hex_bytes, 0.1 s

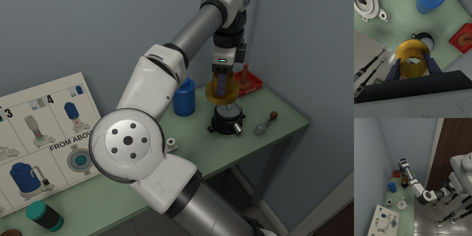R 97 384 477, 0 100 0, 29 0 96, 57. Camera 601, -5 73 68, 100 7 0

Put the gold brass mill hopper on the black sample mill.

7AD87B7FF80280166A92D
